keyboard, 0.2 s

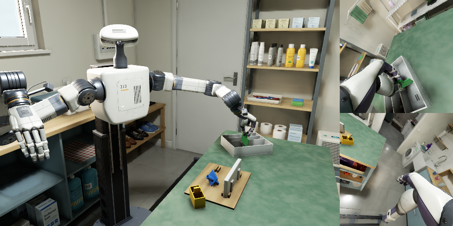R -402 330 690, 0 100 0, 70 0 -72, 96, tips 15 -12 123, 21 106 124, 4 106 125, -13 107 122, -28 104 102. L 396 484 1204, -2 99 14, -97 2 -25, 4, tips 15 -36 124, 24 -54 125, 7 -55 125, -10 -42 56, -22 -41 51. Base. Camera 600, 0 30 96, 100 0 0

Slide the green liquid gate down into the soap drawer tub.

L> a1 f5 w4 k3 l1 x4
